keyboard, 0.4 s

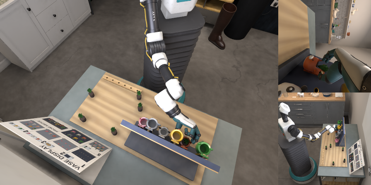R 216 766 189, 1 61 -79, 99 -10 -7, 44, tips 15 16 124, 24 74 125, 7 76 125, -10 41 59, -21 39 53. Base. Camera 914, -1 86 50, 100 1 0

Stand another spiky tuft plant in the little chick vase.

> r1 w1 z4 ring 0 1 3 little 0 0 2
